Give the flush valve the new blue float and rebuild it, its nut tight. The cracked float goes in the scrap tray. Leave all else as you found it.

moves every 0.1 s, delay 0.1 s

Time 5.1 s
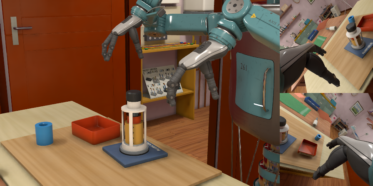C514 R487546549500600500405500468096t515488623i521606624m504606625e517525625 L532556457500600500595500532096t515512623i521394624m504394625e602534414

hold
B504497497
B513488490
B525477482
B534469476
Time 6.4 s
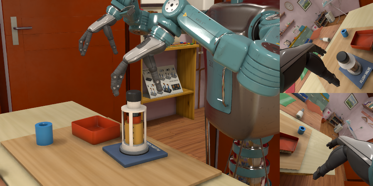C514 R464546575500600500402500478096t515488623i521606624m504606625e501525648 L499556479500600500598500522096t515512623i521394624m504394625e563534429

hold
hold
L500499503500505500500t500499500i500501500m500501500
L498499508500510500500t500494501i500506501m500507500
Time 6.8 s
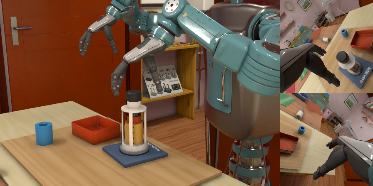C514 R464546575500600500402500478096t515488623i521606624m504606625e501525648 L499556479500600500598500521096t515512623i521394624m504394625e564534429

L496498513500515500500t500489501i500511501m500512500
L495497519500518500500t500485501i500514501m500512500
L495496522500520500500t500487500i500512500m500512500
L495497522500520500500t500488500i500511500m500512500
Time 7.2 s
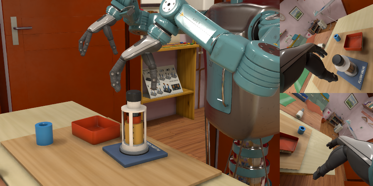C514 R464546575500600500402500478096t515488623i521606624m504606625e501525648 L497555485500600500600500499076t515499625i521408626m504406625e562534429

L496497516500520501500t500499500i500499500m500503500
L498498510500522501500t500488500i500507500m500504500
L500499504500528500500t500498500i500502500
L500500501500535499500t500496500i500503500m500505500
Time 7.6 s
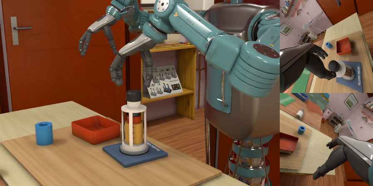C514 R463546575500600500402500478096t515488623i521606624m504606625e501525648 L496554491500600499595500468058t515488625i521416626m504414625e560535431

L500501499500543499500t500496500i500503500m500502500
L500501499501549500500t501481497i500512499m500506499
L500500500501552501500t500499500i500501500m500501500
L500500500500553501500t499506500i500498500m500501500
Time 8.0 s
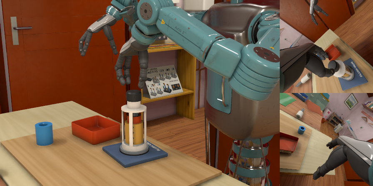C514 R464546575500600500402500478096t515488623i521606624m504606625e501525648 L496555491500600500557500418041t516478624i521424625m504420625e560536431

L500500500499553500500t499510501
L500500499499553500500
L500500500500553500500e466487525
L500500500500553500500e470473523
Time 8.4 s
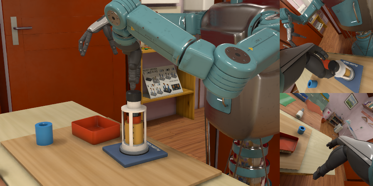C514 R463546575500600500402500478096t515488623i521606624m504606625e501525648 L496555491500600501476501403052t515487624i521419626m504419625e544536442

L500500499499553501500e473464522
L499499499499551501500e477462523
L499500499500542500500e482464521
L499500500500531500500e488467517
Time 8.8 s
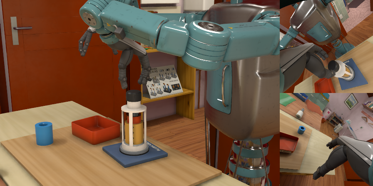C514 R463546575500600500402500478096t515488623i521606624m504606625e501525648 L496554491500600500419500442052t515487624i521419626m504419625e535521451

L500500499500518501500
hold
hold
hold
